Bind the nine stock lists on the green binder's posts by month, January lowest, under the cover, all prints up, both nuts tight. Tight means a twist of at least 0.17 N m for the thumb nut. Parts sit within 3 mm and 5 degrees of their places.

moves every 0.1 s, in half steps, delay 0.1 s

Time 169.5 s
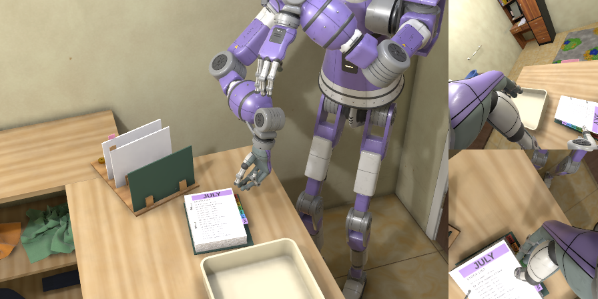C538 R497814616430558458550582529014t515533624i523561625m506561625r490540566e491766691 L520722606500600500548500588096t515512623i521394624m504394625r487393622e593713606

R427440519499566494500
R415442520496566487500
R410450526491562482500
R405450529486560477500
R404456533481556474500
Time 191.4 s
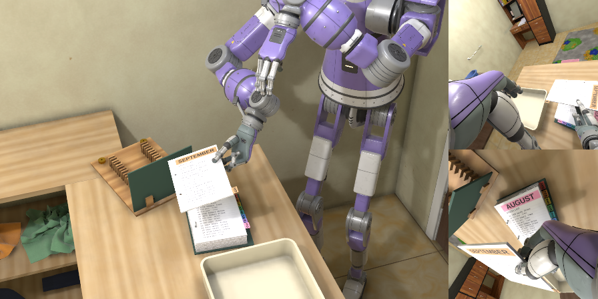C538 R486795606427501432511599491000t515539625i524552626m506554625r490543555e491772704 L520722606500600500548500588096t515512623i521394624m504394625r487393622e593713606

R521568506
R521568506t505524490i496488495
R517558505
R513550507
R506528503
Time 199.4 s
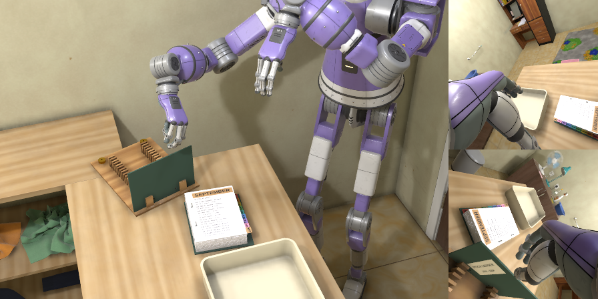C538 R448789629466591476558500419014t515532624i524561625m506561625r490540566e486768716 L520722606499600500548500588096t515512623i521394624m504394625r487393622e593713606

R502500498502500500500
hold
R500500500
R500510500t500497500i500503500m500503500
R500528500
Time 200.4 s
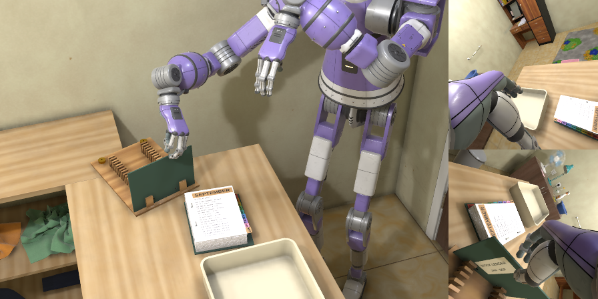C538 R449800629466591477558501419020t514529624i524564625m506564625r490540566e489772717 L520722606500600500548500588096t515512623i521394624m504394625r487393622e593713606

R500520500
hold
hold
Rt501506500i500496500m500495500
hold
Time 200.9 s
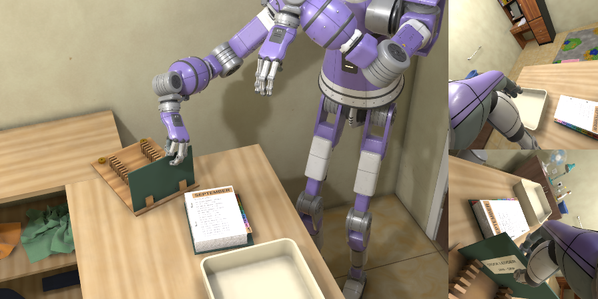C538 R449804629466591477558501419018t515530624i524563625m506563625r490540566e489772717 L520722606499600500548500588096t515512623i521394624m504394625r487393622e593713606

Ri500496500m500495500
Rt500505500i500495500m500495500
Rt500504500m500495500
Rt500504500i500495500m500495500
Rt500504500i499495500m500495500
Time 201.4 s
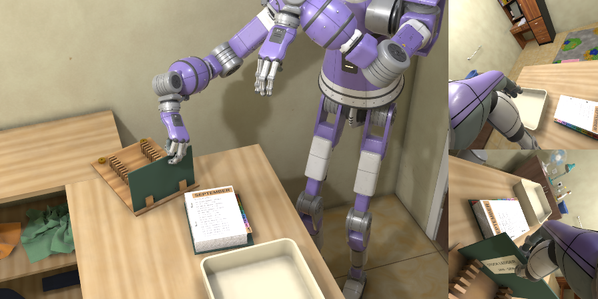C538 R448804629466591477558501419003t515538625i524556625m506555626r490540566e489772717 L520722606500600500548500588096t515512623i521394624m504394625r487393622e593713606

Rt499500500i499495500m500499500
Rt500504499i499499500m500498499
Rt501513495i499496498m500495497r500500498
R500500500t502521491i498493496m500491495r500500497
Rt503523490i498490495m499490494
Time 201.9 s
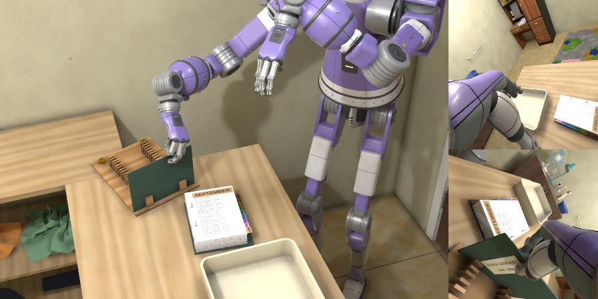C538 R448804629466591477558501419000t515540624i523554625m506554625r490540564e489772717 L520722606500600500548500588096t515512623i521394624m504394625r487393622e593713606

Rt502521491m499489494r500500497
Rr500500497
hold
Rr500501497
hold
R500488500
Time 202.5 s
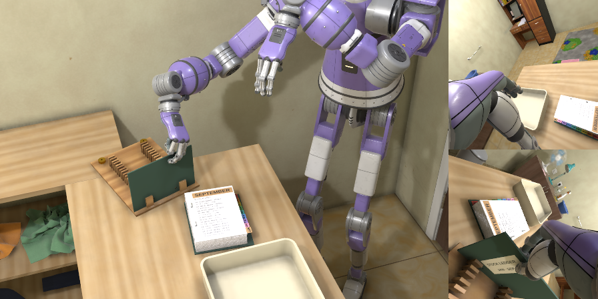C538 R448804629466591477558501419000t515540624i524554625m507553625r490541559e489772717 L520722606500600500548500588096t515512623i521394624m504394625r487393622e593713606

R500466500r500501497
R500442500
R502428500500498500500
R502434498504494503500
R505458497507490507500
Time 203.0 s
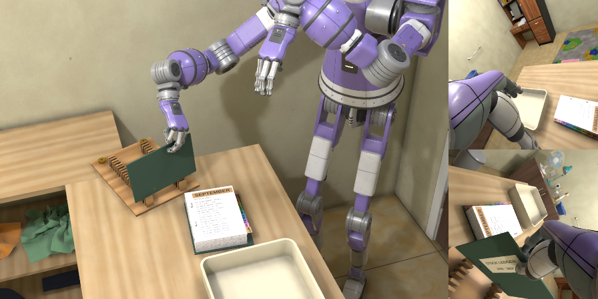C538 R449790629466591477560502420000t515540624i524554625m507554625r490542556e485768716 L520722606500600500548500588096t515512623i521394624m504394625r487393622e593713606

R510484492512482512500
R517498487517472519500
R524504482519466526500
R528510479519464528500
R532514480519464530500
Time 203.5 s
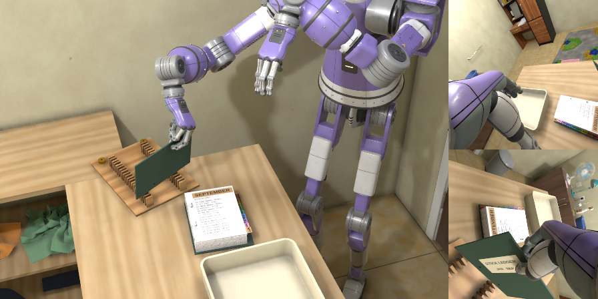C538 R453789626454587480575525439000t515540624i524554625m507554625r490542556e483764710 L520722606500600500548500588096t515512623i521394624m504394625r487393622e593713606

R536516480517464530500
R539518479514464531500
R543522478512464535500
R543522480510464534500
R545526480509464536500
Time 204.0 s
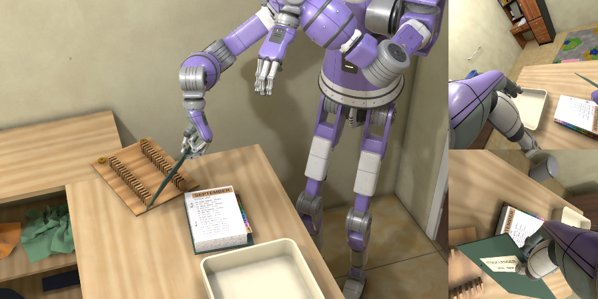C538 R463794620438573472578555470000t515540624i524554625m507554625r490542556e484764706 L520722606500600500548500588096t515512623i521394624m504394625r487393622e593713606

R545526480505466538500
R546530480503468537500t503521491i498492497r500501500
R548530483501468539500
R550534481500468541500
R550536481498472542500
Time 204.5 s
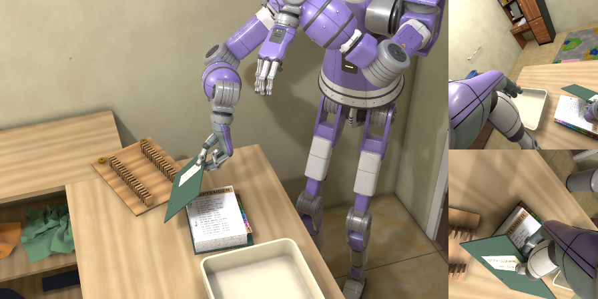C538 R474801614427550454559580493000t516540624i524554625m507554625r490543556e487768706 L520722606500600500548500588096t515512623i521394624m504394625r487393622e593713606

R553538480496476544500
R557542478493482546500
R557544480491490547500
R550540483490498543500
R541534489491500535500
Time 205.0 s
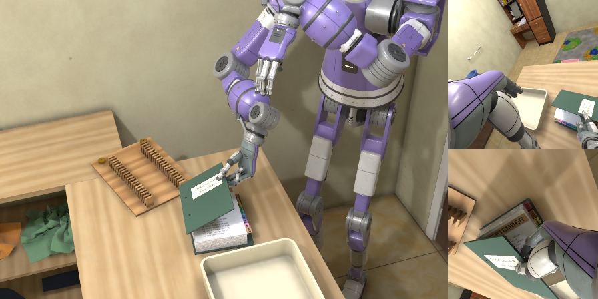C538 R488811608420515441523597494000t516540624i524554625m507553625r490543556e497777703 L520722606500600500548500588096t515512623i521394624m504394625r487393622e593713606

R528524493496500524500
R511512498498500510500
hold
hold
hold
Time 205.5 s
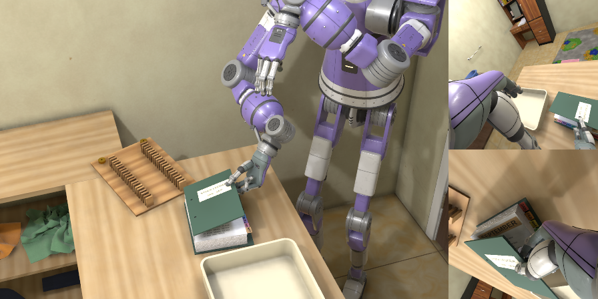C538 R492814608419506441513599491000t516540624i524554625m507553625r490543556e501780701 L520722606500600500548500588096t515512623i521394624m504394625r487393622e593713606

R498506500506498503500
R498512502511498504500
R498516502509498504500
R498516500
R500516500502500500500
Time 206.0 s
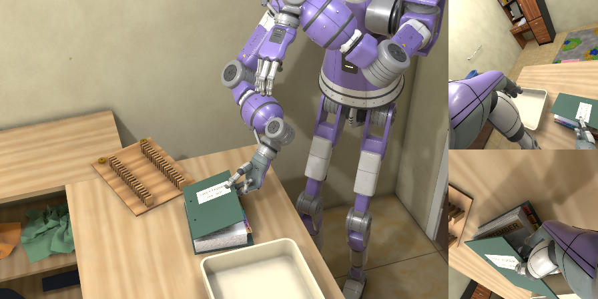C538 R491817608420507440511599497000t516540624i524554625m507553625r490543556e501780700 L520722606500600500548500588096t515512623i521394624m504394625r487393622e593713606

R500516500
hold
hold
hold
hold
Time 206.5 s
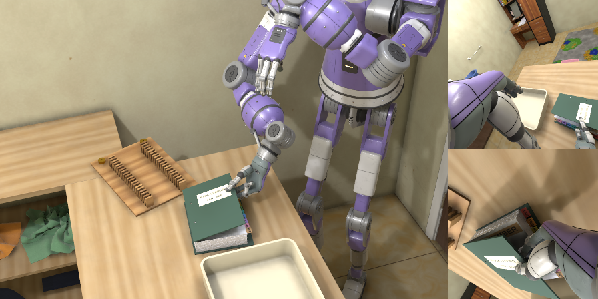C538 R492819608420508441511599498000t516540624i524554625m507553625r490543556e502780700 L520722606500600500548500588096t515512623i521394624m504394625r487393622e593713606

R500500500501500492500
R500500500503500484500
R500500498504500480500
R500500498502500478500
R502500500502500478500
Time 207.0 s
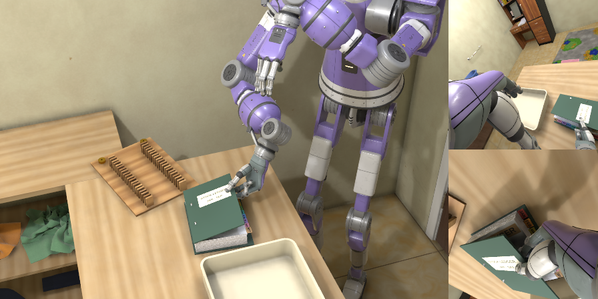C538 R492819608422520441524597500000t516540624i524554625m507554625r490543556e500779701 L520722606500600500548500588096t515512623i521394624m504394625r487393622e593713606

R502502500504500478500
R500506500504500478500
R500508500504502480500
R500506500502502488500m498487493
hold
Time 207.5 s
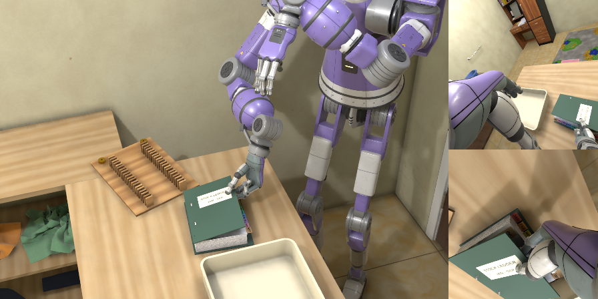C538 R492821608426534443540592503000t515540624i523553625m507555626r490543556e499778701 L520722606500600500548500588096t515512623i521394624m504394625r487393622e593713606

hold
hold
Rt502510497i499496499m499493497 L520504492500498500500e520500490
R500500500502498498500t501500500i500499500m501500500e504502501 L544510484500496500500e547496476
R502500500511496496500t500499500i500501500m500501500 L568514474500494500500e578486466
R502500500523492494500t500499500i500502500m500501500 L583518469500494500500e599476464
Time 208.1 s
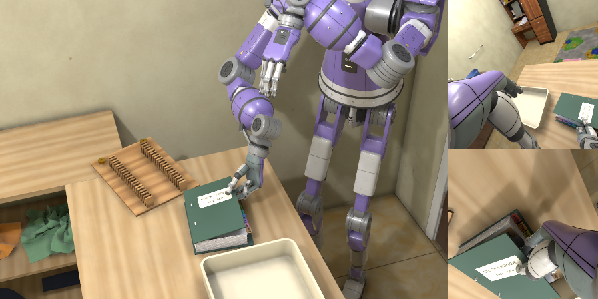C538 R492821608427536442541591505001t515539624i524554625m507556626r490543556e499778700 L526723604499600500546500589096t515512623i521394624m504394625r487393622e602712602

R502496500534488490500t500498499i500502499m500502499 L590518466500492500500e612470468
R504498503539486489500t500497499i500502499m500502499 L592520467500492498500e612468479
R509498506530490491500t500497500i500503500m500504500 L592520467500492498500e618466488
R518498512520494494500i500503500m500503500 L592520467502492498500e616466498
R530498522511498498500 L591518469502492500500e611480505
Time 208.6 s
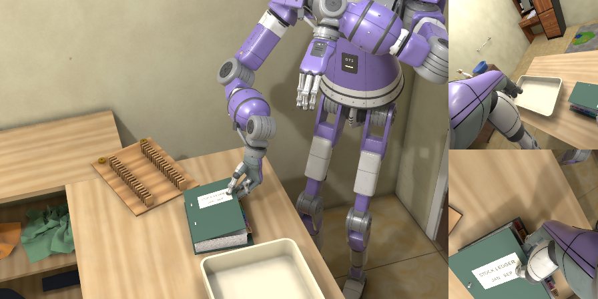C538 R494822609435556449545583533009t515536624i524559625m507560626r490543556e498774692 L550728596500600499540501592096t515512623i521394624m504394625r487393622e632704598

R537494529 L591518469500492500500e600500509
R530480524 L590518468500494500500
R515462515r500499502 L590522466500494498500
R505432505t500499500r500499505 L590520466500492498500
R502410500r500499505 L590520466500492498500
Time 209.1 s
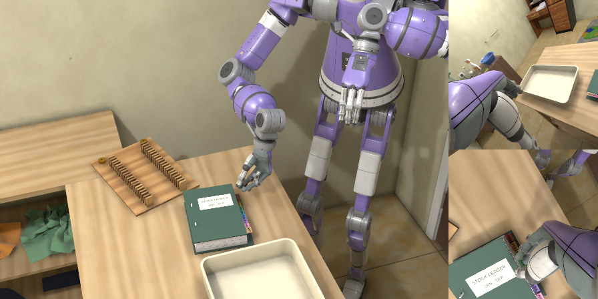C538 R501816614436558450545582536010t515535624i524560625m507561625r490542557e497773694 L574734587500600500534500594096t515512623i521394624m504394625r487393622e658708601

R500400498r500499505 L590518466500492500500
R498400500r500499505 L592520467500492500500
R500418500t500499501r500499504 L590520468500492500500
R500438500r500499503e479466480 L588520468500492498500
R500468500e482474488 L572514473500494498500
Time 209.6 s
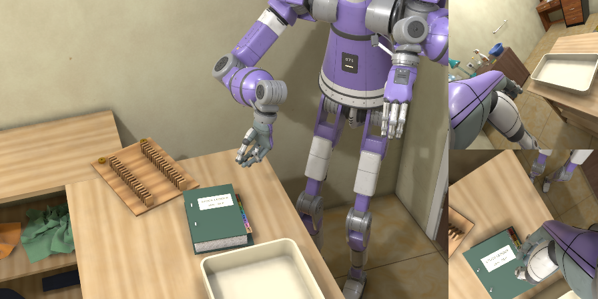C538 R501792614436558450546581536012t514534624i524560625m507561625r490541565e493766688 L598739579500600500527500596096t515512623i521394624m504394625r487393622e679714612

R498488500500500500500t501500500 L552510481500496500500
L526506491
L509502498
hold
hold
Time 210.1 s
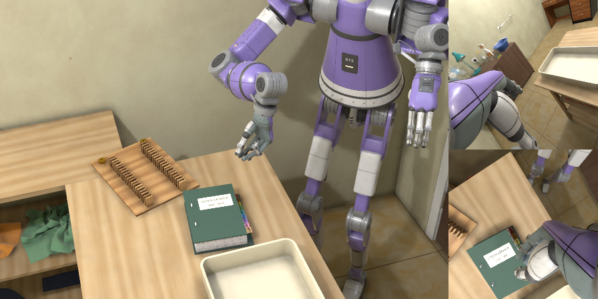C538 R501789614436558450546581536012t515533625i524560625m507561625r490540566e492764687 L608741576500600500525500597096t515512623i521394624m504394625r487393622e684715617

R498500500500502500500 L500500500
R488500500498508500500
R471496501494522497500
R451492501489538496500
R430490503483552495500e485490513
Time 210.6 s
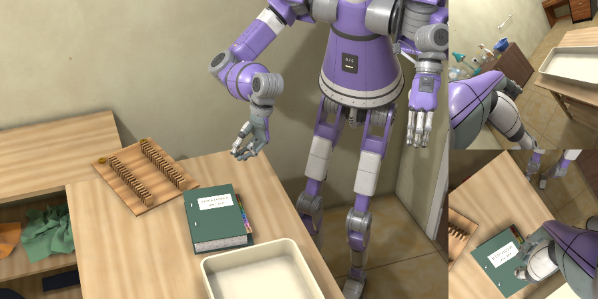C538 R495788615430557458552582525012t515533625i524560625m507561625r490540566e491764688 L608741576500600500525500597096t515512623i521394624m504394625r487393622e684715617

R411488507479566492500e480486521
R393482514473580491500e477484522
R377478524467592490500e477484526
R370476532463598489500e474482530
R360472542459608488500e474478532
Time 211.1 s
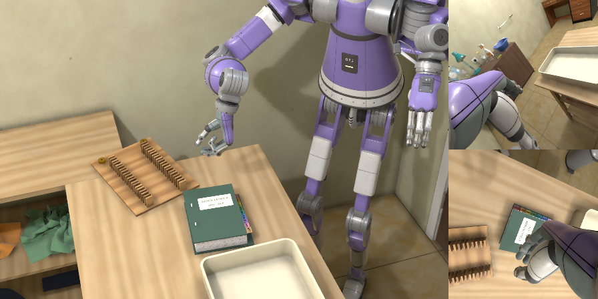C538 R465784621419559503554575461012t515533625i524560625m507561625r490540566e485759694 L608741575500600500525500597096t515512623i521394624m504394625r487393622e684715617

R360472551456612487500e476478532
R358468561451616489500e475476536
R358466571447618488500e474476540
R363466578447614490500e476476540
R372464582447610490500e478476539
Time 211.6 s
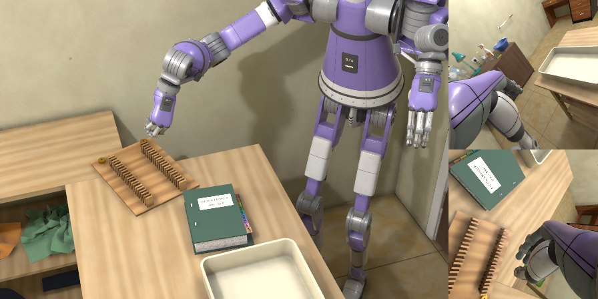C538 R430776639456579542485540409012t515533625i524560625m507561625r490540566e478753703 L607741576500600500525500597096t515512623i521394624m504394625r487393622e684715617

R380464585447606492500e480476539
R388464587446600494500e483476537
R401466583450590495500e485478534
R411468581454582495500e488480532
R427474574460570496500e490484529
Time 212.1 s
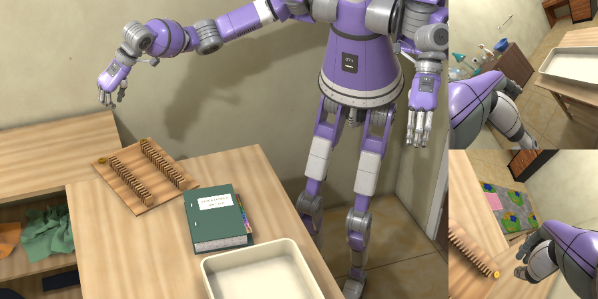C538 R403768660494598521417508444012t515533625i524560625m507561625r490540566e474747712 L607741576500600500525500597096t515512623i521394624m504394625r487393622e684715617

R441476564466558498500e493486525
R456484551474544499500
R469490535482532501500
R484492519490518500500
R495498507
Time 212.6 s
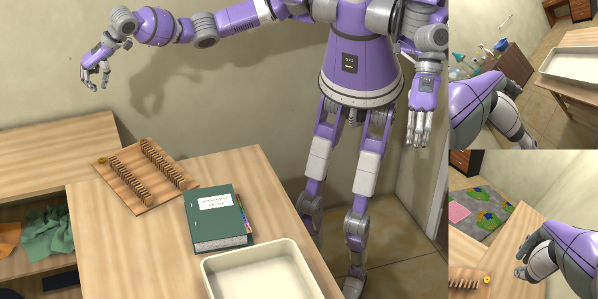C538 R392764671500600500403500477012t515533625i524560625m507561625r490540566e473744716 L608741576500600500525500597096t515512623i521394624m504394625r487393622e684715617

hold
hold
hold
R500500500 B505501498
B517504491
B532508483
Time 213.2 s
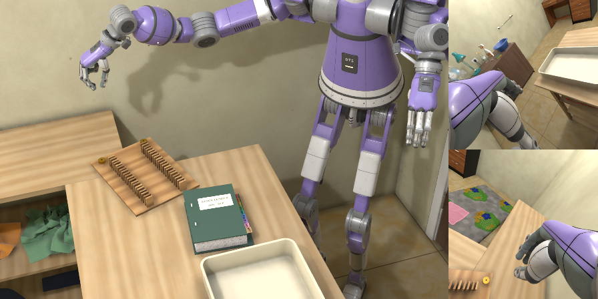C538 R392764672500600500402500479012t515533625i524560625m507561625r490540566e472744715 L606740574500600499526501597096t515512623i521394624m504394625r487393622e683715613

B542510478
B542510478
B533508483
B516504491
hold
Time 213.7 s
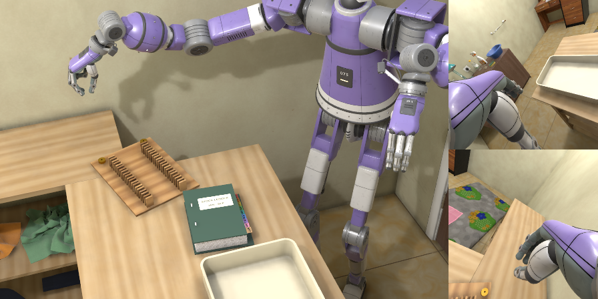C538 R384765665500600501401501485012t515533625i524560625m507561625r490540566e468744705 L591742553500600501532499595096t515512623i521394624m504394625r487393622e671715590

hold
hold
hold
hold
hold
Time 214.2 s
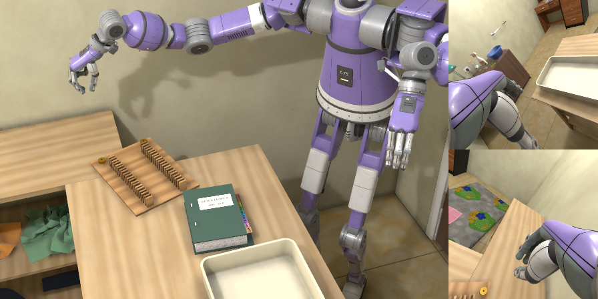C538 R385764666500600500401500485012t515533625i524560625m507561625r490540566e468744706 L592741555500600500532500595096t515512623i521394624m504394625r487393622e672715591

hold
hold
hold
hold
R500510500 L500508500e496508497
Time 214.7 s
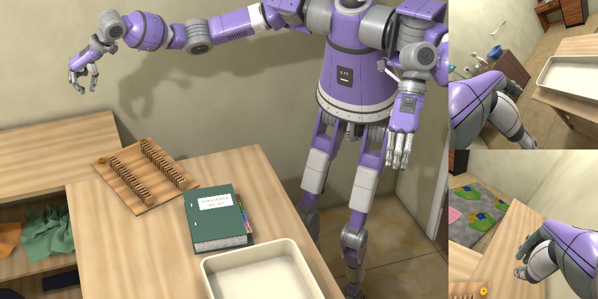C538 R385764666500600500401500485012t515533625i524560625m507561625r490540566e468744706 L592741555500600500532500595096t515512623i521394624m504394625r487393622e672715591

R500524500502500498500e496524497 L498522500502500498500e496528491
R500538500e495542495 L498538498e492548486
R500544498e493554497 L498544498e493560484
R500548500500500500500e494558501 L500548498500500500500e496562487
R500550502e494558501 L502550500e498560489
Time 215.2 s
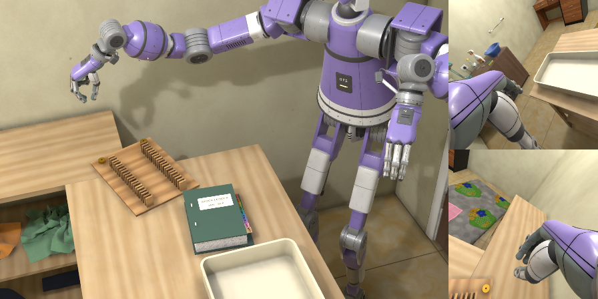C538 R385775666501600502401501485012t515533625i524560625m507561625r490540566e467755705 L592751555501600501532498595096t515512623i521394624m504394625r487393622e671727588

R500544502e494554501 L502546502e498556491
R500538500e494550501 L500538502e498550491
R500538500e494548501 L500538500e496550491
R500536500e494548501 L500536500e496550491
R500534500e494546501 L500536500e495550493
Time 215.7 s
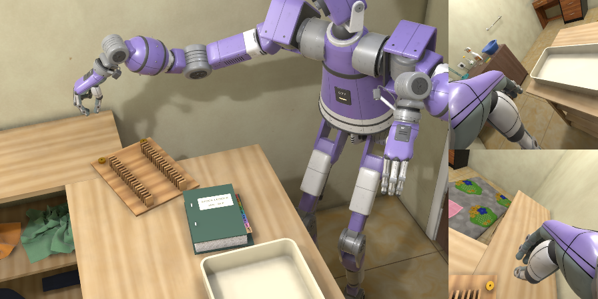C538 R385786667501600501401501485012t515533625i524560625m507561625r490540566e466769705 L592762555501600501532499595096t515512623i521394624m504394625r487393622e670741586

R500540500e496548499 L500540500e497552493
R500540500e498548500 L500542500e499550496
R500538500e498546502 L500540500e499548496
R500540500e498546502 L502540502e499550496
R500540500e498546502 L502540500e499550496
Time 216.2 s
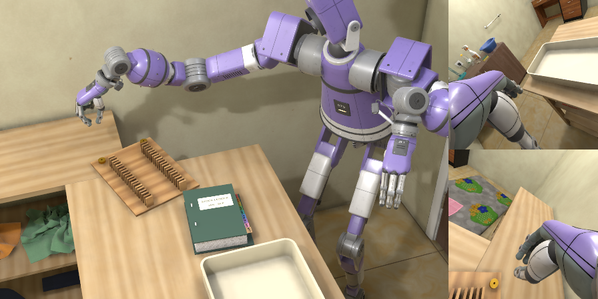C538 R385797667501600501401501485012t515533625i524560625m507561625r490540566e465782705 L592773555501600501532499595096t515512623i521394624m504394625r487393622e669754584

R500540500e498548500 L500542500e499550496
R500542500498500502500e500548500 L500542500498500502500e499550496
R500540500e500544502 L500540500e498548498
R500538500e498540502 L500538500e499544496
R500538500e498540500 L500538500e497544495
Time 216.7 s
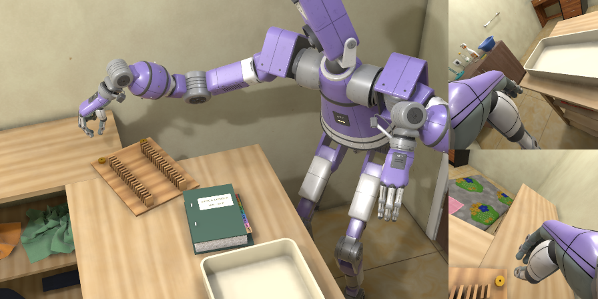C538 R385807667500600500401500485012t515533625i524560625m507561625r490540566e464794706 L592784555500600500532500595096t515512623i521394624m504394625r487393622e669767583

R500536500e498540498 L500534500e495544495
R500526500e496534497 L500526500e492544490
R500512500e496520499 L500514500e491530492
Le495516495
hold
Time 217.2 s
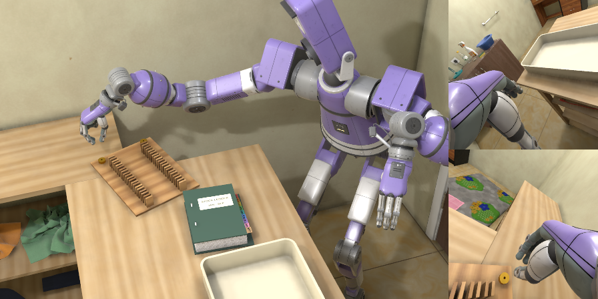C538 R385812667500600500401500485012t515533625i524560625m507561625r490540566e464801705 L592789555500600500532500595096t515512623i521394624m504394625r487393622e667776582

R500502500 L500502500500500500500
hold
hold
R500516500t500495500i500505501m500505500
R500532502t500489500i500511501m500510500
R501550504m500510500
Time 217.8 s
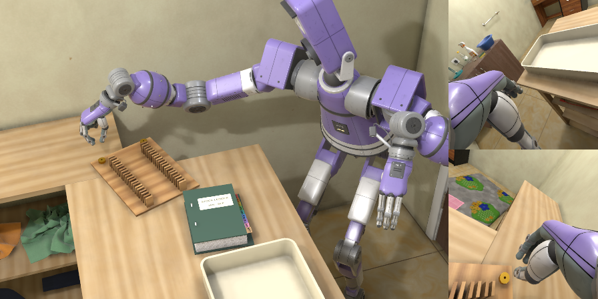C538 R385815667500600500401500485021t515529625i524565626m507565625r490540566e464802706 L592789555500600500532500595096t515512623i521394624m504394625r487393622e668776582

R501556506
R501550506500500502500
R502536502
R500520500
R500508500
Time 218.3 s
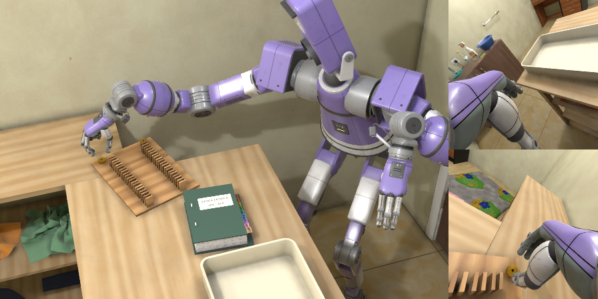C538 R385826668500600500401500485034t515523625i524571626m507571625r490540566e468808708 L592789555500600500532500595096t515512623i521394624m504394625r487393622e668776582

hold
hold
R500514500
R500528500
R502534502
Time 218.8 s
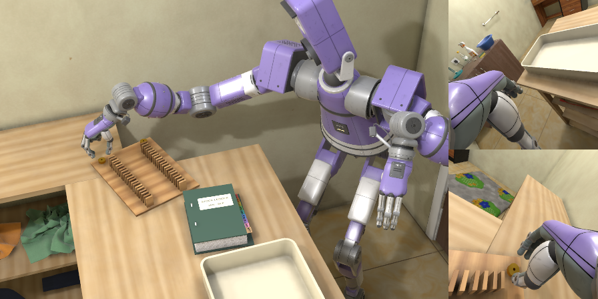C538 R385829668500600500401500485034t515523625i524571626m507571625r490540566e468809708 L592789555500600500532500595096t515512623i521394624m504394625r487393622e668776582

R502528502
R500522500
R500520500
R500514500
hold
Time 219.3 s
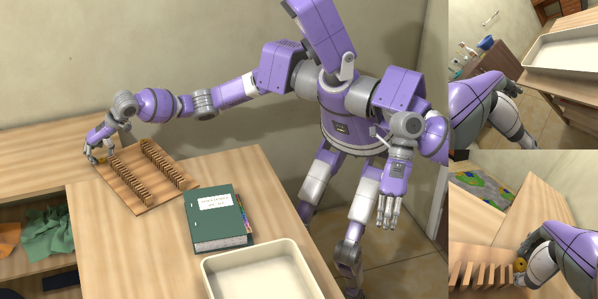C538 R385835668500600500401500485034t515522625i524571626m507571625r490540566e470811708 L592789555500600500532500595096t515512623i521394624m504394625r487393622e668776582

hold
Rt500507500i500493500m500495500
hold
Ri500493500m500495500
Rt500506500i500493500m500495500
Rt500505500i500493500m500495500
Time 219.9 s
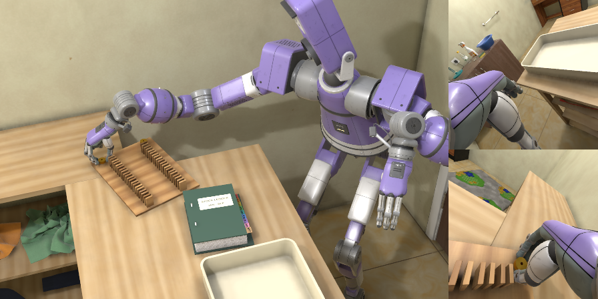C538 R385835668500600500401500485021t515528625i524563626m507566625r490540566e470811708 L592789555500600500532500595096t515512623i521394624m504394625r487393622e668776582

Rt500501499i500497499m500495500
Rt500500499
Rt501508498i499494498m499498499
R500502500t501514497i499492498m499497498r500500497
hold
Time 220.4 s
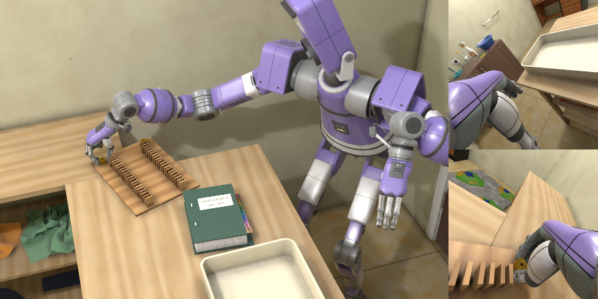C538 R385835668500600500401500485017t515529625i525560626m506562625r490540565e470811708 L592789555500600500532500595096t515512623i521394624m504394625r487393622e668776582

Rr500500497
Rm500496498r500500497
Rt502513497i498492498
Rr500500497
Rt502514496i498491497m500496498r500501497
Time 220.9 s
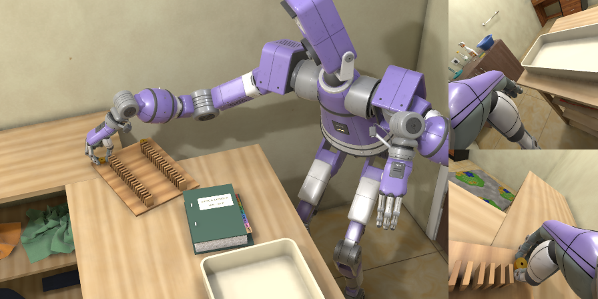C538 R385835668500600500401500485016t514530625i525560626m506562625r490540561e470811708 L592789555500600500532500595096t515512623i521394624m504394625r487393622e668776582

R500492500t503515495m500495498
R500472500r500501497
R500452498500496500500t503515496i497491497r500501498
R505442495500488500500
R512432488500476500500
